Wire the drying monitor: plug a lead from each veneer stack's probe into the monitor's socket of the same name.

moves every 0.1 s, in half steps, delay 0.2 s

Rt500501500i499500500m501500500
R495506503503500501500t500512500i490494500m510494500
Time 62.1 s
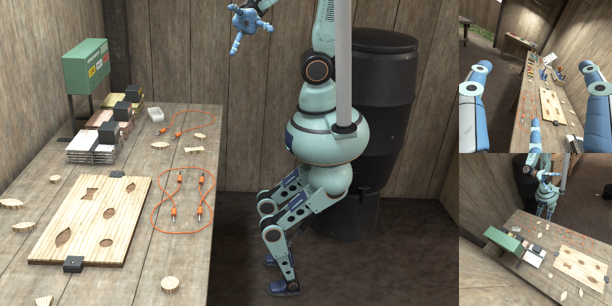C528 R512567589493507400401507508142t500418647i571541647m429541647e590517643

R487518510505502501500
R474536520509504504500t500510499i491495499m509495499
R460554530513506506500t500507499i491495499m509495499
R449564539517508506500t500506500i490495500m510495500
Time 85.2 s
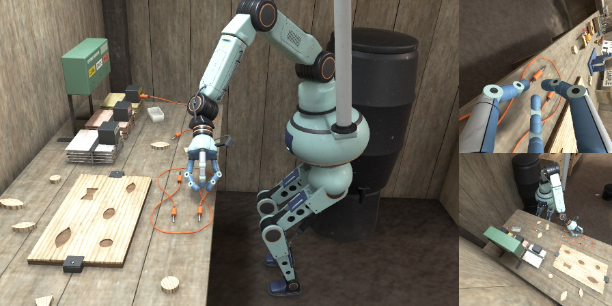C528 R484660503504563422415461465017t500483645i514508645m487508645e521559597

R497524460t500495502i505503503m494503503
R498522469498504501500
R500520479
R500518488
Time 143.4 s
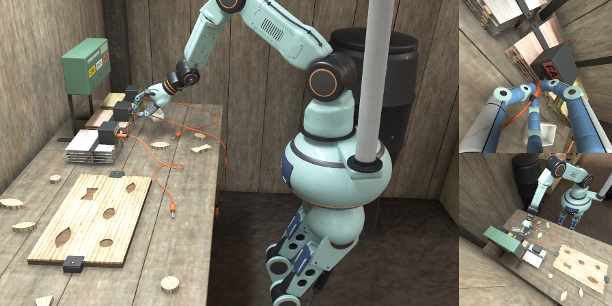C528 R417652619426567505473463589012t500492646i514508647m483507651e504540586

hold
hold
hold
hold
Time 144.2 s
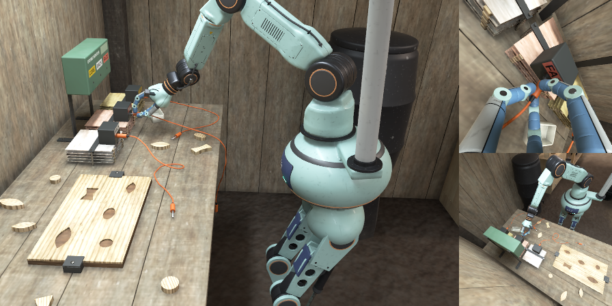C528 R417652619426567505473463589012t500492646i514506646m483506651e504540586

hold
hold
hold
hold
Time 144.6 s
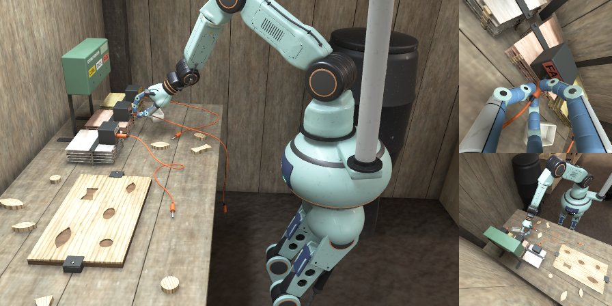C528 R417652619426567505473463589012t500492646i514506646m483506651e504540586

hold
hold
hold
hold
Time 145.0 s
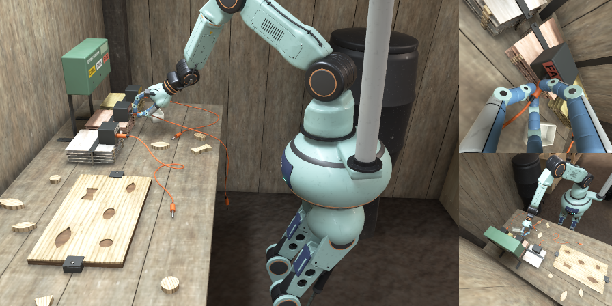C528 R417652619426567505473463589012t500492646i514506646m483506651e504540586

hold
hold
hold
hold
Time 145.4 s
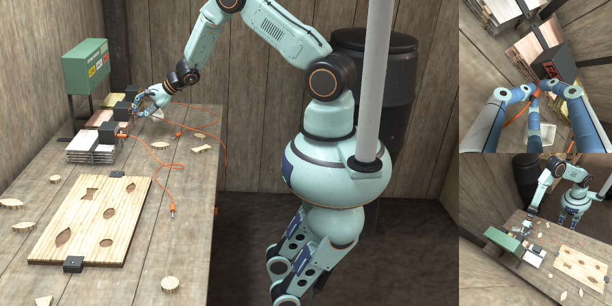C528 R417652619426567505473463589012t500492646i514506646m483506651e504540586

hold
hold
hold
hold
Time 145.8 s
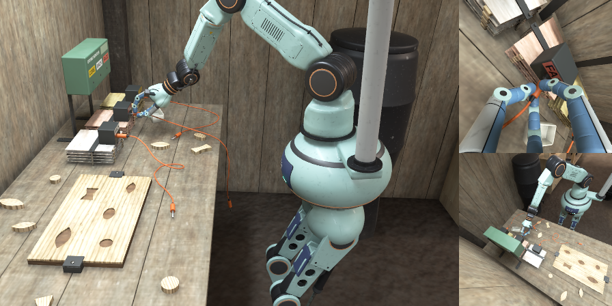C528 R417652619426567505473463589012t500492646i514506646m483506651e504540586

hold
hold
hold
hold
